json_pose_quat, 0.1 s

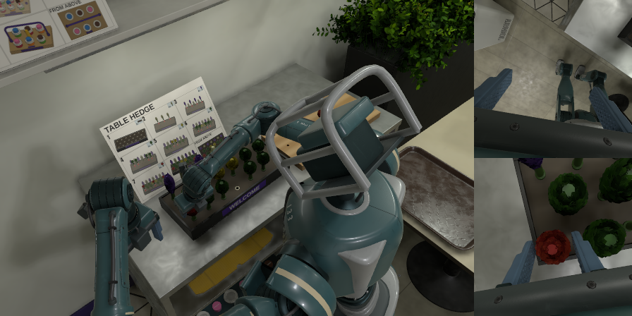R 475 17 955, 33 -10 -94, -29 -96 0, 52. L 361 297 1184, 1 0 -100, 0 -100 0, 110. Base. Camera -81 519 1897, 41 -57 -71, -84 -53 -6
{"right": {"position": [0.475, 0.017, 0.955], "rotation": [0.026, 0.974, -0.144, 0.176], "gripper": 0.052}, "left": {"position": [0.361, 0.297, 1.184], "rotation": [0.000, -1.000, 0.001, -0.005], "gripper": 0.110}, "base": [0.000, 0.000, 0.000]}

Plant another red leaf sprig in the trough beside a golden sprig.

{"right": {"position": [0.475, 0.017, 0.960], "rotation": [0.026, 0.974, -0.143, 0.174], "gripper": 0.057}, "left": {"position": [0.361, 0.297, 1.183]}}
